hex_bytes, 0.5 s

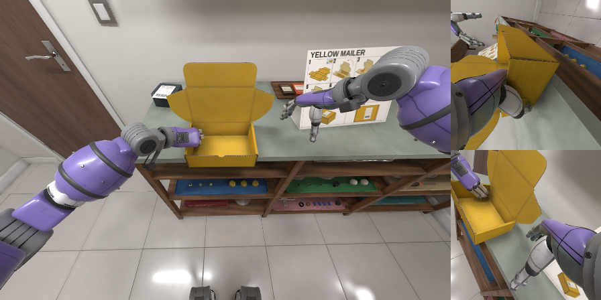R 222 308 353, 0 100 2, -51 -2 86, 96, tips 15 -11 123, 21 105 124, 4 105 125, -12 105 122. L -132 424 410, -10 67 74, -99 -5 -9, 4, tips 16 -40 122, 21 -58 124, 4 -59 124, -12 -59 121. Base. Head 0 50. Camera 1316, 0 77 64, 100 0 0

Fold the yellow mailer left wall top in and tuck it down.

6E261686F7137A4C7D0008007F28057FF8117FF8008008007FF81680069C9CA9AE8497FF83AFFF800800800800800800800800800800800800800800800800800
